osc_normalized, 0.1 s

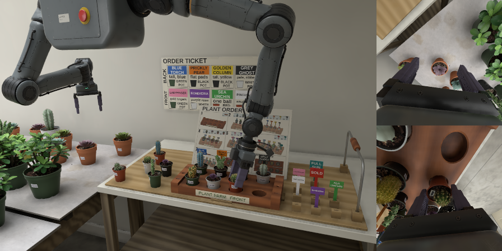R 201 -417 80, -18 21 -96, -77 -64 0, 56. L 213 347 272, 0 0 -100, -82 58 0, 94. Base. Camera -712 -786 567, 82 51 -27, 52 -85 -3

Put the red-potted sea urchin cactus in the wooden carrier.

[0.000, 0.003, -0.007, 0.000, 0.000, 0.000, -0.10, 0.000, 0.000, 0.000, 0.000, 0.000, 0.000, -1.00, 0.000, 0.000, 0.000]
